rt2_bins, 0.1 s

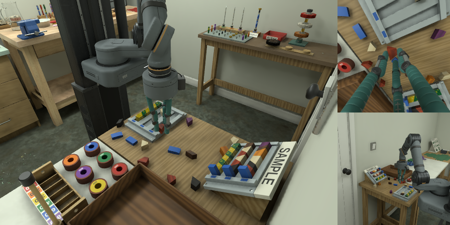R 463 -126 73, 1 1 -100, -33 94 1, 26. Base. Camera 829 -522 531, -52 61 -59, 76 64 -1

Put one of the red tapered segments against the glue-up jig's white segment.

0 117 136 128 128 128 93 212 128 128 128
